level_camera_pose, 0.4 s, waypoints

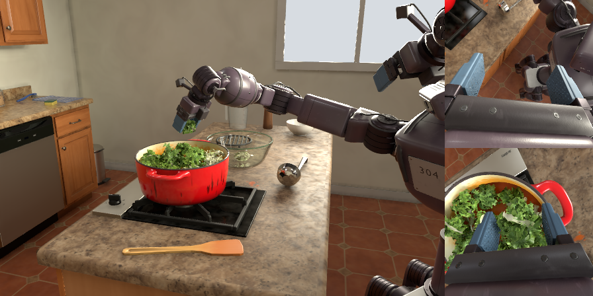R -121 284 1170, -43 85 30, 59 1 81, 63. L 379 93 784, -12 60 79, 97 -8 21, 94. Camera 1436, 0 30 95, 100 0 0
R470571543457585530559501581063 L595523446488560579597492521094

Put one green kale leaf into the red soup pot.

R464573535453584527549500587044 L595523446488560579598492521094
